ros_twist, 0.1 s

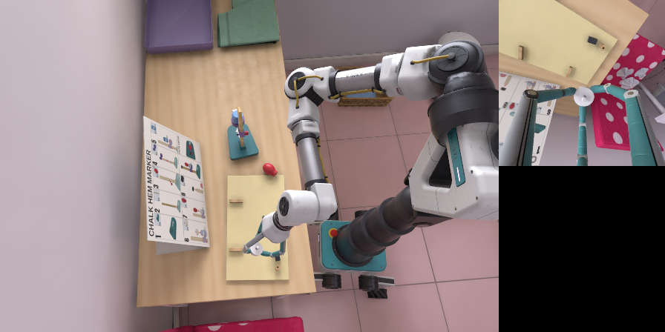R 445 122 957, 33 21 -92, -3 98 21, 33, tips 0 -19 197, 22 13 199, -20 13 198. Camera 438 299 2063, 4 -37 -93, -100 -6 -2

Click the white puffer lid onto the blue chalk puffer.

twist: {linear: {x: 0.130, y: -0.162, z: 0.124}, angular: {x: 0.17, y: -0.28, z: 0.00}}
gripper: {position: 0.048}
thumb: {thumb_x: 0.000, thumb_y: 0.000, thumb_z: 0.000}
index: {index_x: 0.006, index_y: 0.007, index_z: 0.010}
middle: {middle_x: 0.000, middle_y: 0.000, middle_z: 0.000}
